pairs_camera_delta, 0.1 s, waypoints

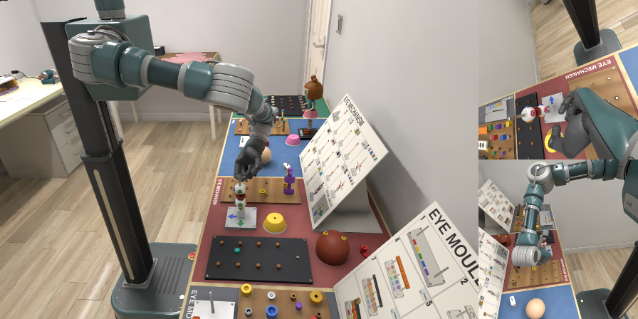R 32 57 901, 14 78 -61, -68 53 51, 11, tips 17 29 107, 18 66 108, 7 44 74, -10 40 66, -21 39 60. Base. Camera 615, -4 -85 -52

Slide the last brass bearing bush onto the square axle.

position x=+22 y=-4 z=+25 rotation rx=+9.9 ry=-9.4 rz=+1.2 thumb thumb_x=+0 thumb_y=+0 thumb_z=+0 index index_x=+0 index_y=+0 index_z=+0 middle middle_x=+0 middle_y=+0 middle_z=-1 ring ring_x=+0 ring_y=+0 ring_z=+0 little little_x=+0 little_y=+1 little_z=-1 | base forward=+0 left=+0 turn_left=+0.0
